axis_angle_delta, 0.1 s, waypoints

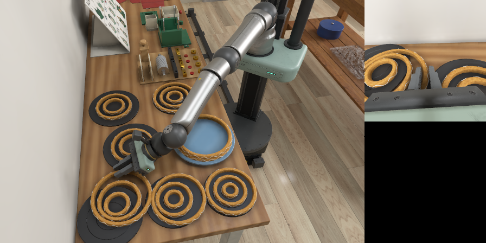R 917 -164 839, 62 -61 -50, -70 -71 0, 17. Camera 1236 255 1621, -58 -33 -75, -49 87 0

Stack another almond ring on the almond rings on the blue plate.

position: 0.0 0.0 -0.1; gripper: 0.8
